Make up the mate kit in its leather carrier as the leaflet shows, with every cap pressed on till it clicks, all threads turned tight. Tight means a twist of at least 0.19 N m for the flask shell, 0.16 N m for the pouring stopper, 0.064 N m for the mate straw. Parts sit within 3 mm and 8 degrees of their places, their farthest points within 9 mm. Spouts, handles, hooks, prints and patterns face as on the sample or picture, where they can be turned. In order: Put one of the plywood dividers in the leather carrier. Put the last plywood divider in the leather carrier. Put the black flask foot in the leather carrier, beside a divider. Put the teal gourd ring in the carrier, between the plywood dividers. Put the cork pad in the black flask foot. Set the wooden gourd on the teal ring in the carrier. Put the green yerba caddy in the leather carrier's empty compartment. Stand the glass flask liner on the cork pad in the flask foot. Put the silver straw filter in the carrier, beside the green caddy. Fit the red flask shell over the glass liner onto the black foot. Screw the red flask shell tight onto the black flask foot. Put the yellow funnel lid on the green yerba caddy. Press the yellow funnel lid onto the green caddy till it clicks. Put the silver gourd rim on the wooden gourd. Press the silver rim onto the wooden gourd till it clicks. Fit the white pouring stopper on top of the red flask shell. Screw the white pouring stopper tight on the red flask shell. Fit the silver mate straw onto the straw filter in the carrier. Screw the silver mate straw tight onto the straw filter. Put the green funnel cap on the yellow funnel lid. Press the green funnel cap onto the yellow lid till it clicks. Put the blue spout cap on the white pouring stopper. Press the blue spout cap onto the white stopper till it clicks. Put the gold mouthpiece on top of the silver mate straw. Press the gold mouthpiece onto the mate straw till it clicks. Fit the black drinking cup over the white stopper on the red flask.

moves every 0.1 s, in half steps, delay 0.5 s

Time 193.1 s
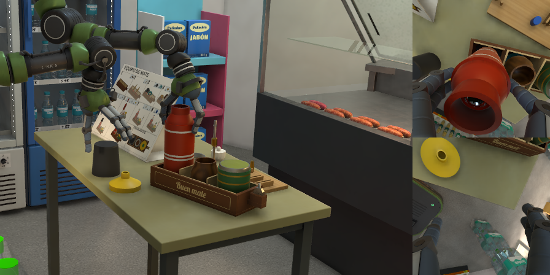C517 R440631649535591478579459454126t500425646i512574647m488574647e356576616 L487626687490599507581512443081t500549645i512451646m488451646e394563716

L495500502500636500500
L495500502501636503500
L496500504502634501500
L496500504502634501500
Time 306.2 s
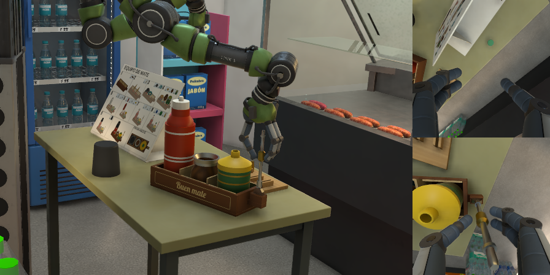C517 R543632641511599493590487458028t500477646i512522647m488523647e470549652 L493589791500600500533500594064t500541646i512460647m488460647e411574773

R498498499500364500500
R500498500498364499500
R500498500498366499500
R500498500498366499500
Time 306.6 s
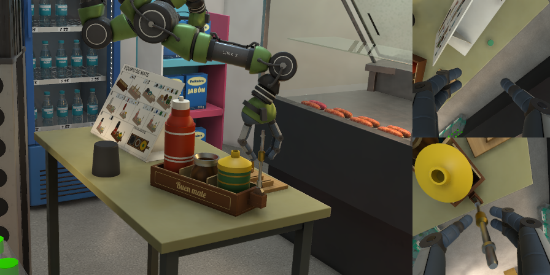C517 R543631641512599504593487535028t500477646i512522647m488523647e469551655 L493589791500600500533500594064t500541646i512460647m488460647e411574773

R500498500498366499500
R500498500498364499500
R500498500498364499500
R502496501498364499500
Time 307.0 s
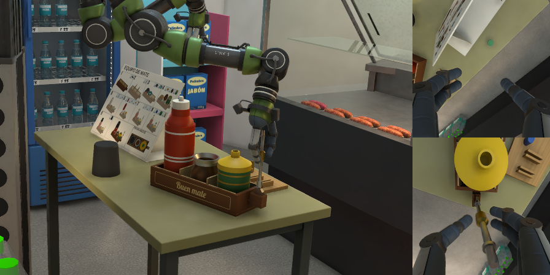C517 R543631641506599512539487591028t500477646i512522647m488523647e462557658 L493589791500600500533500594064t500541646i512460647m488460647e411574773

R501496503498378499500
R501496503499402497500
R500498500499434497500
hold
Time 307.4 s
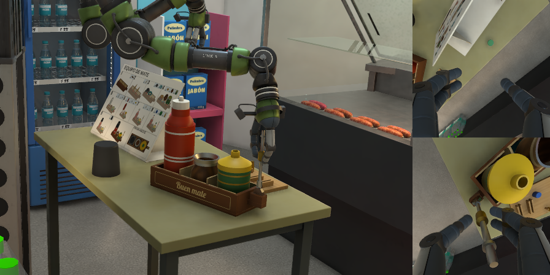C517 R544632641495599512462487592028t500477646i512522647m488523647e454563659 L493589791500600500533500594064t500541646i512460647m488460647e411574773

R497498501500486500500
hold
hold
hold
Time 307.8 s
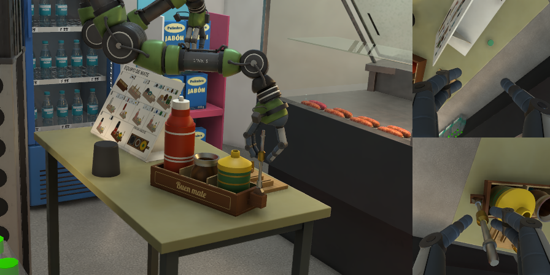C517 R544631642488599506411487543028t500477646i512522647m488523647e449565657 L493589791500600500533500594064t500541646i512460647m488460647e411574773

hold
hold
R496500500t500506500i500495500m500494500
hold
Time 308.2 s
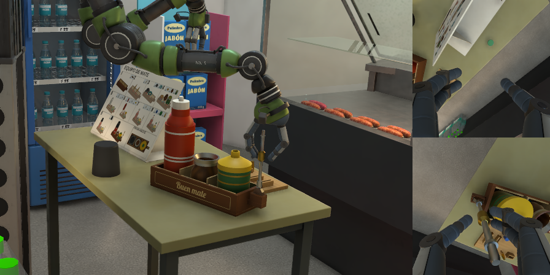C517 R544631641488599504405488529028t500477646i512522647m488523647e448566657 L493589791500600500533500594064t500541646i512460647m488460647e411574773

Rt500506500i500495500m500494500
R497500501t500506500i500495500m500494500
Rt500506500i500495500m500494500
Rt500505500i500495500m500494500
Rt500502499i500499499m500498499
Rt500507497i500495498m500495498
Rt500512494i500491496m500491496
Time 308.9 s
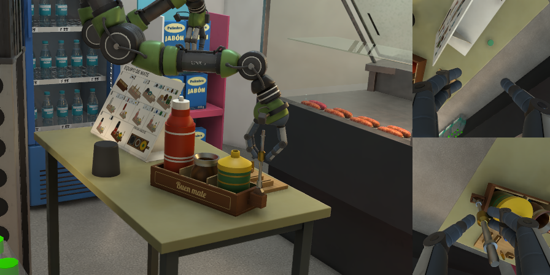C517 R544631641488599504405488529019t500482646i512518647m488518647e448566657 L493589791500600500533500594064t500541646i512460647m488460647e411574773

R498498499500504500500t500515493i500488495m500489495
R498498499500524500500
R498498499500550500500i500488495m500490496
R496498498500586500500
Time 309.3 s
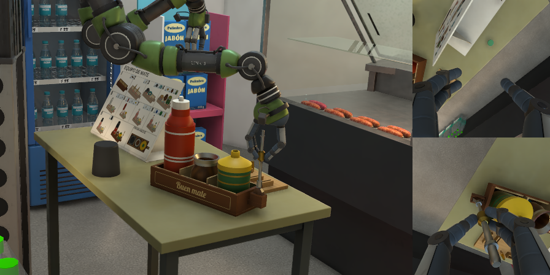C517 R544631641488599504405488529011t500486646i512515647m488513647e448566657 L493589791500600500533500594064t500541646i512460647m488460647e411574773

R496496498500612500500
R495496497498628499500
R496498498498634499500
R496498500498636499500
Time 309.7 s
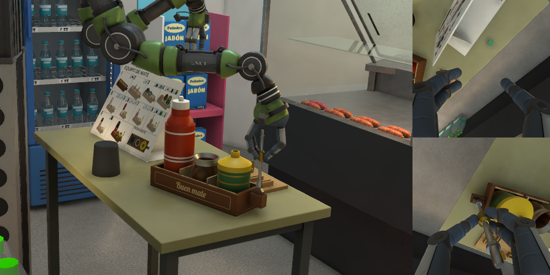C517 R544632641488599504406487532007t500488645i512514646m488511646e448566657 L493589791500600500533500594064t500541646i512460647m488460647e411574773

R496498498500636500500
R494498499499636502500
R494498499499636502500
R493498501499636502500
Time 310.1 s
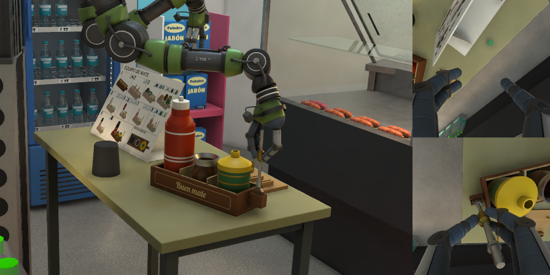C517 R543632641492599511439487578007t500488645i512514646m488511646e451564658 L493589791500600500533500594064t500541646i512460647m488460647e411574773

R495498502499636502500
R494498504500636500500
R494496504500636500500
R494498504500634500500
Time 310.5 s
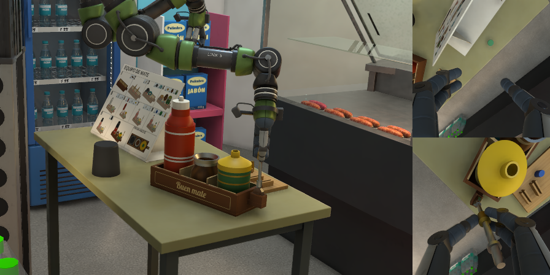C517 R543632641502599513514487598007t500489645i512514646m488511646e459559658 L493589791500600500533500594064t500541646i512460647m488460647e411574773

R496498503502634501500
R498498504502636501500
R498498504502636501500
R498498504502636501500
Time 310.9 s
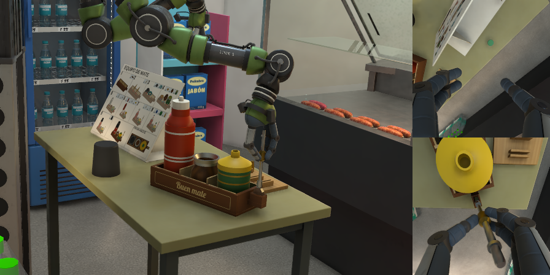C517 R543632641510599507580487558007t500489645i512514646m488511646e468552656 L493589791500600500533500594064t500541646i512460647m488460647e411574773

R498498504502636501500
R500498504502636501500
R498498504500636500500
R501498503500636500500
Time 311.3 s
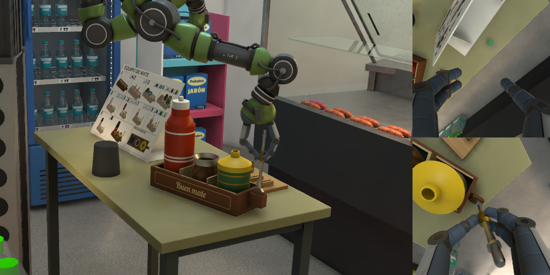C517 R543632642513599498598487483007t500489645i512514646m488511646e471549653 L493589791500600500533500594064t500541646i512460647m488460647e411574773

R499498502500636500500
R500498500501636498500
R500498500501634498500
R500498500501634498500
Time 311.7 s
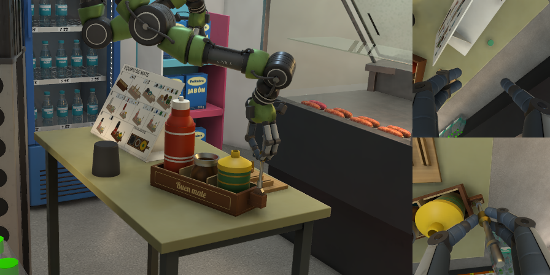C517 R543632642507599490556488418007t500489645i512514646m488511646e467552650 L493589791500600500533500594064t500541646i512460647m488460647e411574773

R500498500501636498500
R501500498501636498500
R501498498501632498500
R500498500501610498500
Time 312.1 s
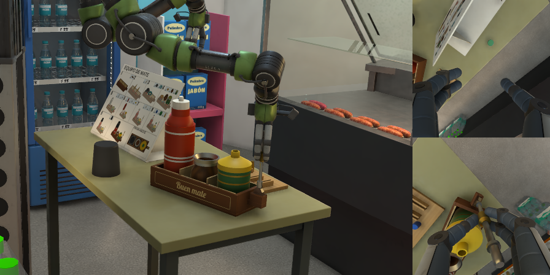C517 R544632642497599487480487403007t500489645i512514646m488511646e458559651 L493589791500600500533500594064t500541646i512460647m488460647e411574773

R500498500499584497500
R500498500498550499500
hold
hold
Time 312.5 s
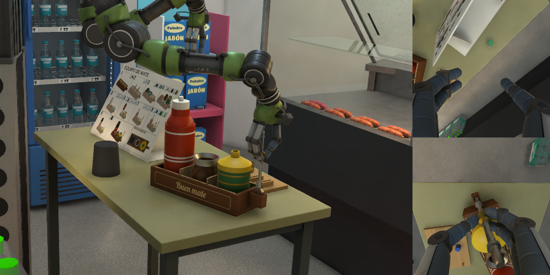C517 R544632642489599493416487447007t500489645i512514646m488511646e451564654 L493589791500600500533500594064t500541646i512460647m488460647e411574773

hold
Rt500512495i500487495
hold
Rt500506498i500493498m500495498
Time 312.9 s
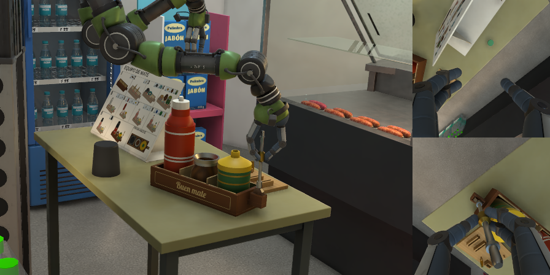C517 R544632641488599500401488498007t500489645i512514646m488511646e448565656 L493589791500600500533500594064t500541646i512460647m488460647e411574773

Rt500501500i500500501m500500501
Rt500499500i500502500m500502500
Rt500498500i500503500m500503500
Rt500496499i500503499m500504499
Rt500491500i500507500m500509500
hold
Ri500503500
Rt500497500
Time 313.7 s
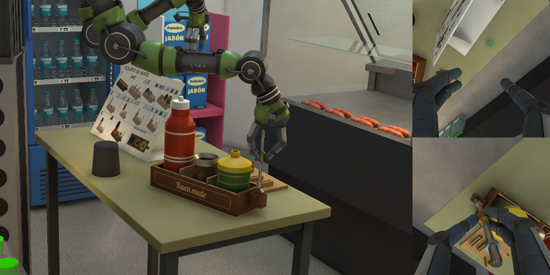C517 R544632642488599500401488501010t500487645i512516647m488512647e448565656 L493589791500600500533500594064t500541646i512460647m488460647e411574773

hold
R497498501500488500500
R496498503500464500500
R496498503500432500500
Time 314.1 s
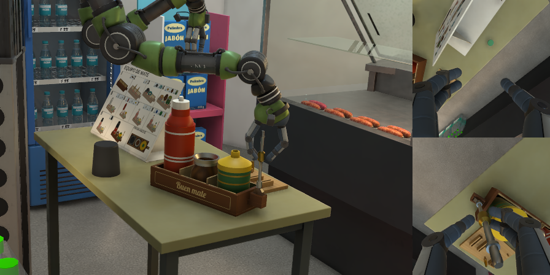C517 R544632642488599500401488501024t500479645i512522647m488520646e448565656 L493589791500600500533500594064t500541646i512460647m488460647e411574773

R496498504500400500500
R496498504500378500500
R496498503503368499500
R496496503503364499500
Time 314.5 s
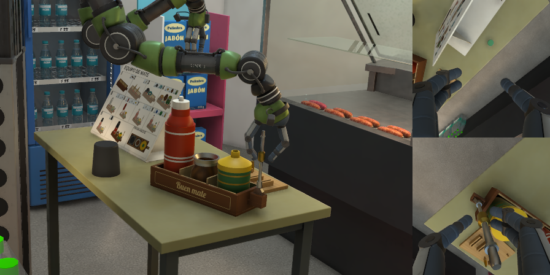C517 R544632642488599500401488500028t500477645i512522646m488522646e448565656 L493589791500600500533500594064t500541646i512460647m488460647e411574773

R496496503503364499500
R496496503501364498500
R495498502501364498500
R495498502500364500500
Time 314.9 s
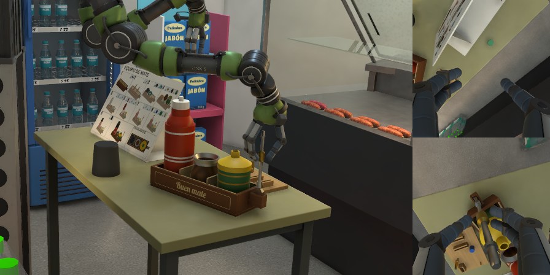C517 R543632642489599493413487452028t500477645i512522646m488522646e450564654 L493589791500600500533500594064t500541646i512460647m488460647e411574773

R495496502502364501500
R495496502501366503500
R494496499502366501500
R494496499500366500500
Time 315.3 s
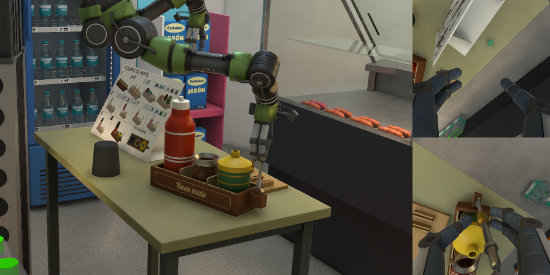C517 R543632642497599488474487404028t500476645i512522646m488522646e457560651 L493589791500600500533500594064t500541646i512460647m488460647e411574773

R494496499500364500500
R494496499500364500500
R496496498499364502500
R496496498499364502500
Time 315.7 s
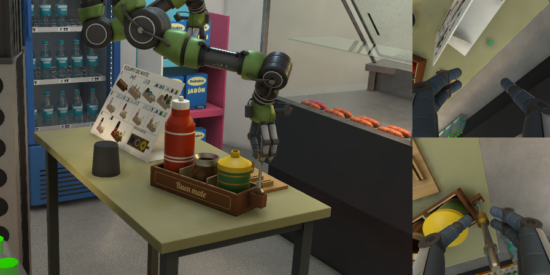C517 R543632642506599489542487410028t500476645i512522646m488522646e466553650 L493589791500600500533500594064t500541646i512460647m488460647e411574773

R499496497498364499500
R496498498500364500500
R499498497498364499500
R499498497497364501500
